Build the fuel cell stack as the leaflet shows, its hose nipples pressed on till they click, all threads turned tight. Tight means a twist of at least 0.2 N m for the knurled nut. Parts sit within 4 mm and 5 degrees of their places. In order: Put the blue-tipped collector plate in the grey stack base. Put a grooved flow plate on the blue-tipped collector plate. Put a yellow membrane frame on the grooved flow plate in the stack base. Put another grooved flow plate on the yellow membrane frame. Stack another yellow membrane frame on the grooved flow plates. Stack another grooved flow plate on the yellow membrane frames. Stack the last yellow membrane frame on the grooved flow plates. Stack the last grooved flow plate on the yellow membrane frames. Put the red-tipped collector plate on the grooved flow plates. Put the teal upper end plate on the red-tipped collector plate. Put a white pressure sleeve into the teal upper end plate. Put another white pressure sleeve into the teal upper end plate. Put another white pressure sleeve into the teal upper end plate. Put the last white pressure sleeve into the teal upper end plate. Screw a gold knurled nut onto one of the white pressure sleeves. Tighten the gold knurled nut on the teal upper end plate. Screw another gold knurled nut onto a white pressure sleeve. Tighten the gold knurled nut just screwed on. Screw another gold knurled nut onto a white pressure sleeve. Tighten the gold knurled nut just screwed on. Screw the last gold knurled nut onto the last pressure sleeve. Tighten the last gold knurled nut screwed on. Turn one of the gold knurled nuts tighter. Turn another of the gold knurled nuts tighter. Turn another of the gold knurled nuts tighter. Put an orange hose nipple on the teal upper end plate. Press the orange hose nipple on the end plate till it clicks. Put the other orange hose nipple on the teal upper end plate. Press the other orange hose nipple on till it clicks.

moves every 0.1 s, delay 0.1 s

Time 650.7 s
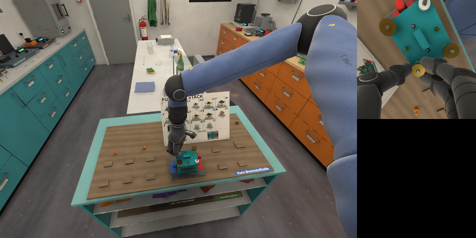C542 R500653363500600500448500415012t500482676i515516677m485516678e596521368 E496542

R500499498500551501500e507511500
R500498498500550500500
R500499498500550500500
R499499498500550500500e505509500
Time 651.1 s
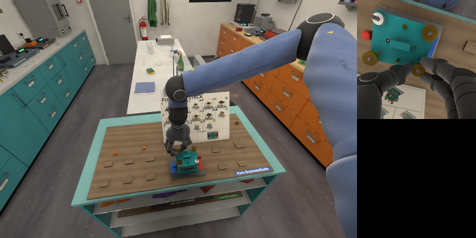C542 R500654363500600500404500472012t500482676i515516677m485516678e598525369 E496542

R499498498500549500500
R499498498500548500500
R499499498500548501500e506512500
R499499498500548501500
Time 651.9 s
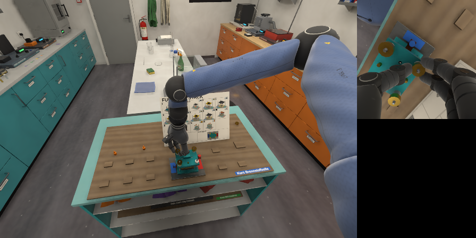C542 R500654362500600499434500575012t500482676i515516677m485516678e601533369 E496542

Rt500515493
Rt500507497i500494498m500493497e498494499
Rt500499500i500501500m500501500e497488499
R499498499t500499500i500502500m500502500
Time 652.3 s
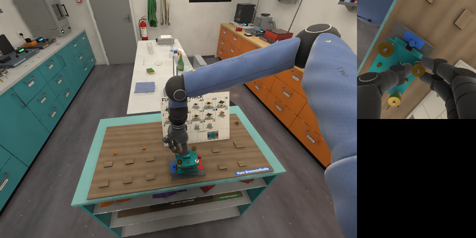C542 R500654362500600500434500575013t500482676i515517677m485517678e601531369 E496542

Rt500498500i500503500m500503500
Rt500497500i500504500m500503500
Rt500495500i500505500m500505500
Ri500505500
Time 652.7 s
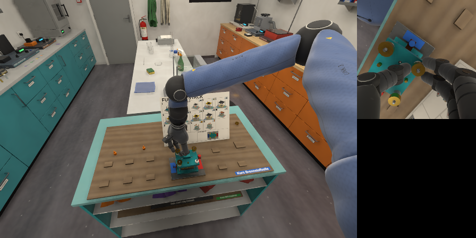C542 R500654362500600500434500575020t500478676i515520678m485520678e600529369 E496542

Ri500502500
R499498499e499496499
R500497499t500498501e498488498
R500492498t500497501
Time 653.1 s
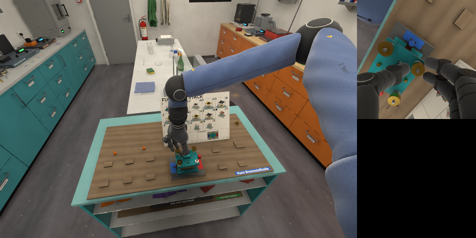C542 R500653362500600500434500575025t500476676i515524678m485524678e599528369 E496542

R499487498
R502480500500497500500t500499500
R508474503500493499500
R520474508500488499500t500501500e524482488
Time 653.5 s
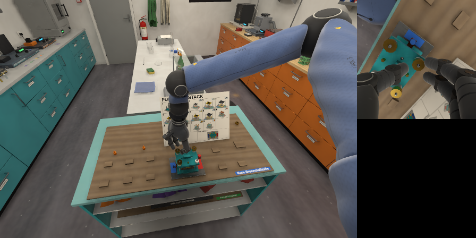C542 R501647362500600500432500573027t500474677i515523678m485524678e600523368 E496542

R534480513500483500500e537484482
R546488517500478500500e546490478
R550495519500473499500e547497478
R550498520500471499500e545498477
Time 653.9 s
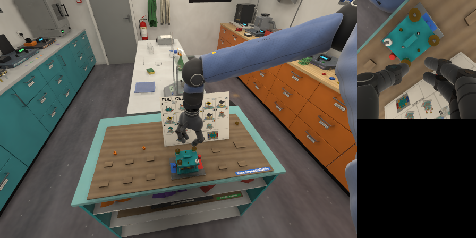C542 R516640369500600500414500552026t500475677i515523678m485524678e614516361 E496542

R549499520500471499500e541499477
R549498520500470499500e539499476
R549498519501470499500e536501476
R550499519501470499500e536501475
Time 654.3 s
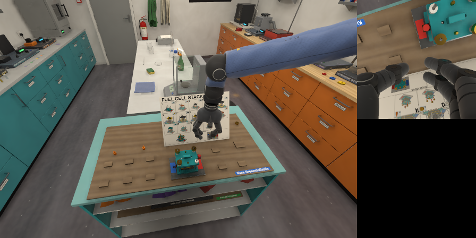C542 R537640379499600499401499511026t500475677i515523678m485524678e632515351 E496542

R550499519500470499500e532500476
R550498520500470499500e528500477
R549498520501470499500e527501477
R549498520501470499500e528510478
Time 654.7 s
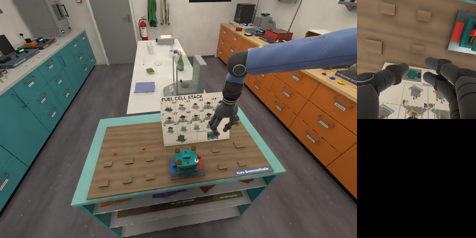C542 R558640388499600499405499468026t500475677i515523678m485524678e646514341 E496542

R550499519500471498500e526512480
R548502522500471498500e518507485
R544506527501470499500e509502491
R537511533501470499500
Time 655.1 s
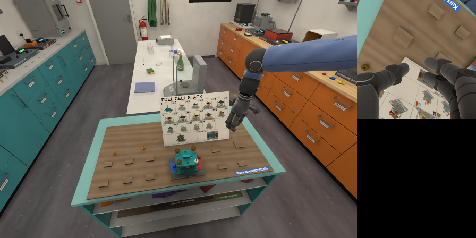C542 R579641398499600499428499431026t500475677i515523678m485524678e656517333 E496542

R531516538501470499500
R524521541500470499500
R518524543501470499500e483517522
R515525544501470499500e483524523
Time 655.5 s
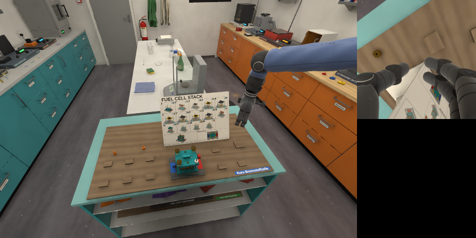C542 R591649415499600499464499407026t500475677i515523678m485524678e654519335 E496542

R515525544501470499500e482527523
R514525543501472499500e481531523
R512525540502476499500e480530522
R510524533502481500500
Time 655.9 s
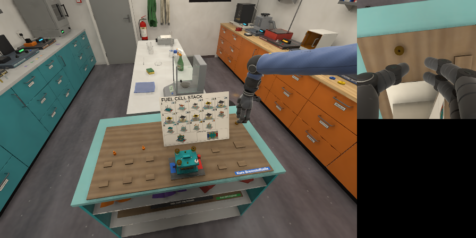C542 R598661433500600499505499400026t500475677i515523678m485524678e646529344 E496542

R507521526501486500500
R504516516501492499500
R499512507
R498507501502499500500
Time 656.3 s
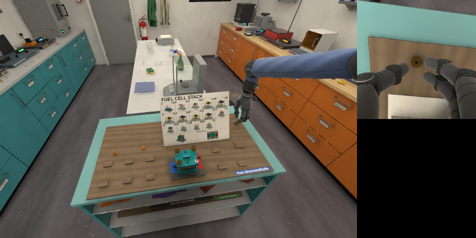C542 R602669443500600499522499402026t500475677i515523678m485524678e638535350 E496542

hold
hold
hold
hold
hold
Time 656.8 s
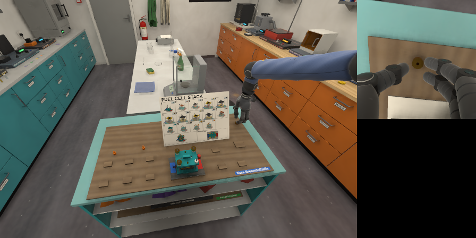C542 R601671444500600500523500403026t500475677i515523678m485524678e639537351 E496542

R499503498500500499500t500497500i500503501m500502500
R499508498
R499511499t500498500i500502500m500502500
R499511499e496516504
R499510498e499519502
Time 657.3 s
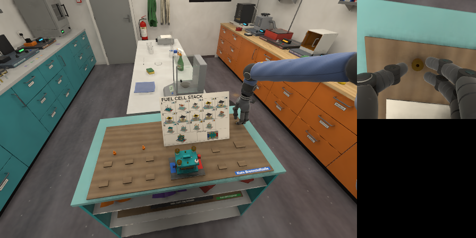C542 R601674444500600500523500403031t500472677i515526678m485525678e638539352 E496542

R499507498500500500500e499516502
Re498511502
R499499499
hold
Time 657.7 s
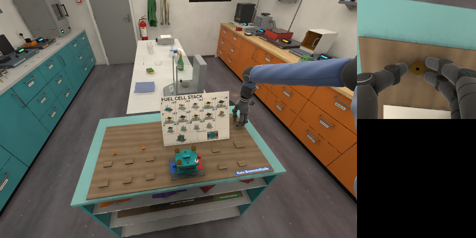C542 R601677443500600500523500403031t500472677i515526678m485526678e638543351 E496542

R500498499
hold
hold
Rt500505500i500496500m500495500
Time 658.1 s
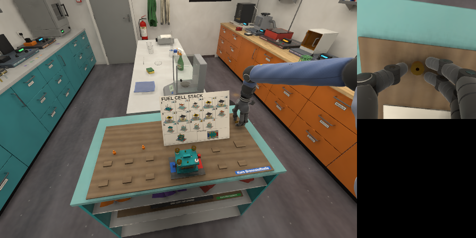C542 R601677443500600500523500403031t500472677i515526678m485526678e638543351 E496542

hold
R499499499t500505500i500496500m500495500
Rt500505500i500495500m500495500
Rt500505500m500495500
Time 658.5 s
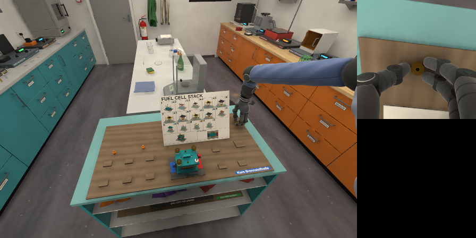C542 R601677443500600500523500403022t500477677i515522678m485521678e638543351 E496542

Rt500506500i500496500m500495500
Rt500502499i500499500m500499500
R500499498t500505498i500498499m500498499
Rt500507497i500496498m500495498
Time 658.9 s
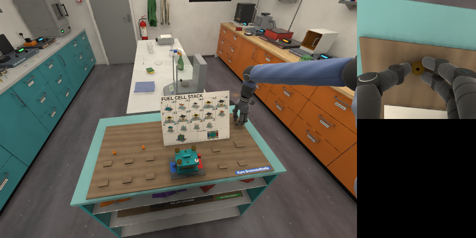C542 R601677444500600500523500403018t500479677i515519678m485518679e639543351 E496542

Rt500509497i500494498m500494498
hold
Rm500494498
hold
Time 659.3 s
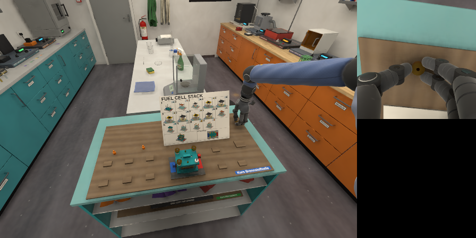C542 R601677443500600500523500403016t500480677i515519678m485518678e639543351 E496542

Ri500494498
hold
R499496499
R499492498
R499485494500498500500
R498478487500493500500
R496473477500488500500
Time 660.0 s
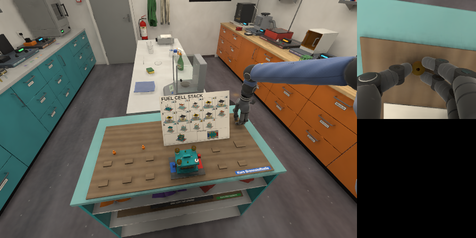C542 R601674442500600500524500403016t500481677i515519678m485518678e640541350 E496542

R495469467500483500500
R496468459499477500500
R495467456499472500500e523477476
R494466455499469500500e522477475
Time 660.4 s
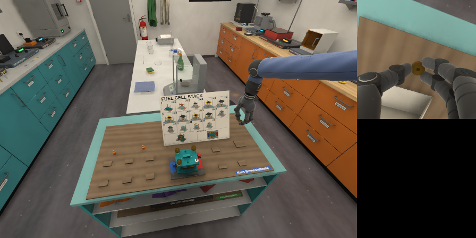C542 R601663430500600501546500411016t500481677i515519678m485518678e649532342 E496542

R494466454499469500500e521478474
R492467453498469500500
R488469453498468500500
R481474454499468500500
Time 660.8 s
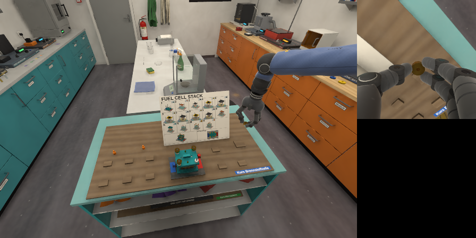C542 R599649411500600501580500440015t500481677i515519678m485518678e660522330 E496542

R471480456499469500500e506489489
R462487460498469500500e496487500
R455493465498468500500
R452497468499468500500
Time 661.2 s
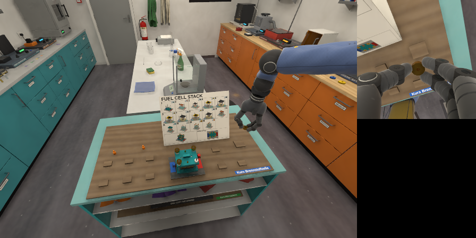C542 R588641393500600501598500482015t500481677i515519678m485518678e663517325 E496542

R452499468499469500500
R452499468499469500500e481493518
R452499467499469500500e479491519
R452498468499469500500e477491520
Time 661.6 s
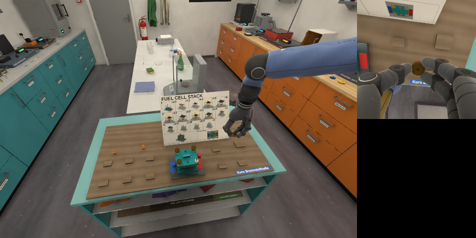C542 R569641379501600501596499528015t500481677i515519678m485518678e656513331 E496542

R451499468499468501500e474494521
R451499468499468501500e472494522
R452499468499469500500
R453498469499469500500
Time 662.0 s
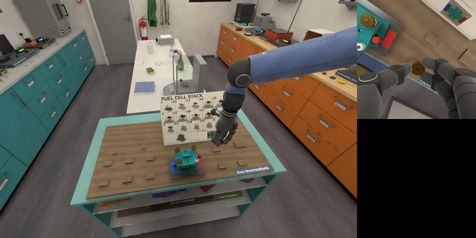C542 R550641366500600500573499568015t500481677i515519678m485518678e643508341 E496542

R455499470499469500500
R460501473500471501500e469496519
R468503478500475501500
R478505484499480501500
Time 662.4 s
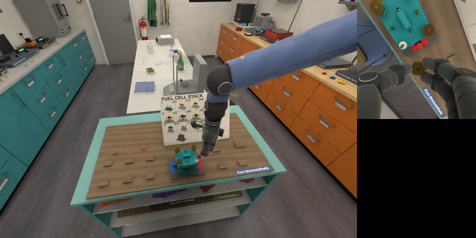C542 R532641353501600500536499593015t500481677i515519678m485518678e627505351 E496542

R488507491499485500500
R495506496500491500500
hold
hold
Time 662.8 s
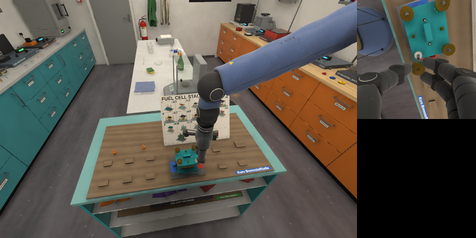C542 R526644349501600500514500599015t500481677i515519678m485518678e620506355 E496542

hold
R498499500
R495499500
R494499500
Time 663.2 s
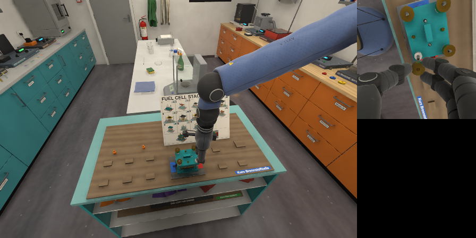C542 R526644349500600500513500599015t500481677i515519678m485518678e620506355 E496542

R493499500
R493500501
R494500500
R496501500
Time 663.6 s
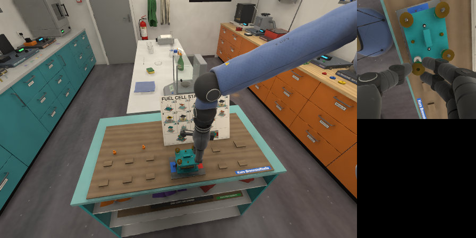C542 R523644350500600500513500599015t500481677i515519678m485518678e617507356 E496542

R498502499
R499504499
R499504499
R499505499
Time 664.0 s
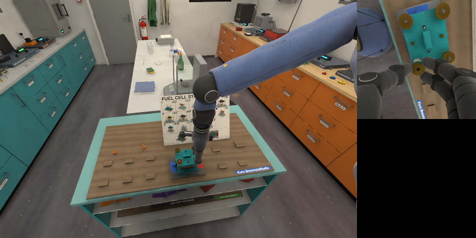C542 R523646350500600500514500599015t500481677i515519678m485518678e616508357 E496542

R499499499
R499497499t500506498i500495499
hold
hold
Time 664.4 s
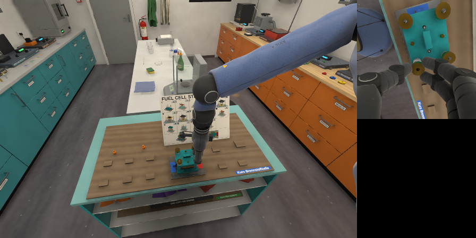C542 R523646350500600500513500599015t500480677i515519678m485518678e616509358 E496542

Ri500495498
hold
Rm500495498
R501496498t500505498i500496498
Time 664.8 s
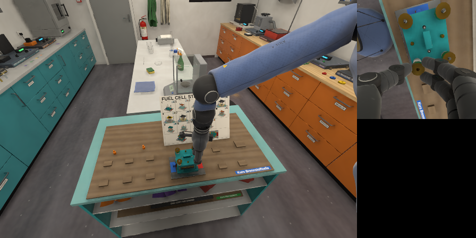C542 R523646350500600500514500599015t500480677i515518678m485518678e617509358 E496542

R503492497
R506492497i500496499
R507494497
R506497498
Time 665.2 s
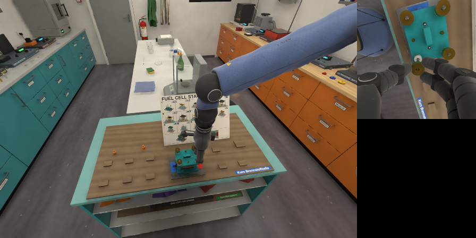C542 R525644349500600500513500599016t500480677i515518678m485518678e619507356 E496542

hold
hold
hold
R497498499
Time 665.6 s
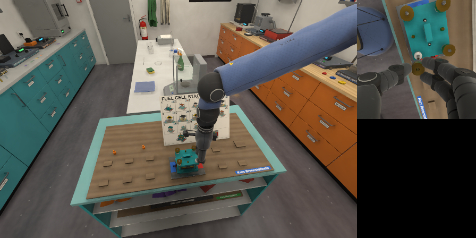C542 R526644349500600500513500599016t500480677i515518678m485518678e620507355 E496542

R495498499
R494499500
R493500500
R493500500
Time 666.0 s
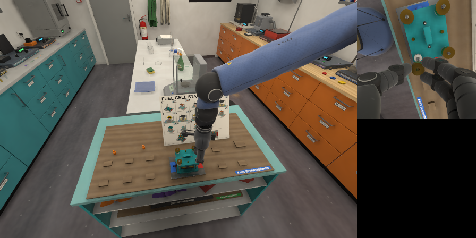C542 R525644349500600500514500599016t500480677i515518678m485518678e619507356 E496542

R494500500
R496501500
R497502499
R498503499
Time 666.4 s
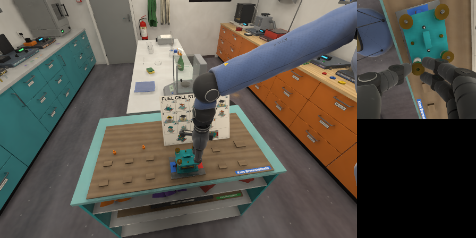C542 R523645350500600500514500599016t500480677i515518678m485518678e617508357 E496542

R499504499
R499505499
R499505498
R499505499
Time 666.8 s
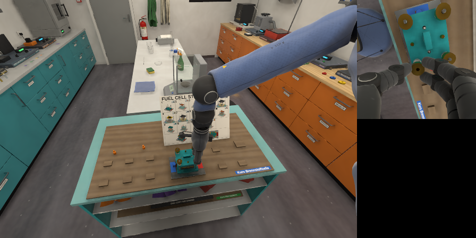C542 R523647350500600500513500599016t500480677i515518678m485517678e616509358 E496542

R499505499
R499504499
R499504499
R499505499e502502500
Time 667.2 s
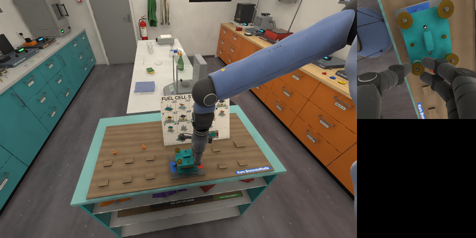C542 R523650350500600500513500599016t500480677i515518678m485517678e616511359 E496542

R498504499e501504501
R499498499t500506498
R499498499t500507498
hold
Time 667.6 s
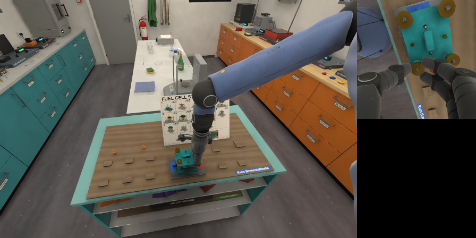C542 R523651350500600500513500599016t500480677i515518678m485517678e616512359 E496542

hold
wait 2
R498499499500508500500
R498499499500518500500
R498499500500531501500i500495498
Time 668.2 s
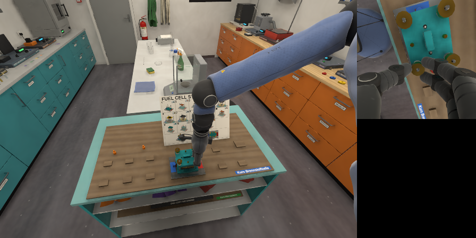C542 R523651350500600500518500598015t500480677i515518678m485518678e616512359 E496542

R498499500500542501500t500508497m500494498e505505498
R498499500500548500500
R498499500500549500500
R498499500500548500500
